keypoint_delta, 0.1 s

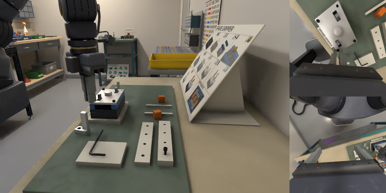R -372 -54 212, 0 100 0, 31 0 95, 110. L -152 181 474, 0 100 0, 75 0 -67, 7. Base. Camera 266, 0 36 93, 100 1 0

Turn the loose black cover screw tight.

R500500500500500500500500500 L499501504484499497513499499 B500500500
